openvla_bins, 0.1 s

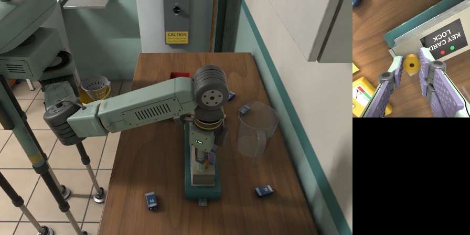R 74 117 717, 2 73 68, 49 -60 63, 23. Base. Camera 702, -2 -73 -68

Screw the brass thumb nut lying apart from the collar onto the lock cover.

128 129 129 128 128 128 29 128 128 128
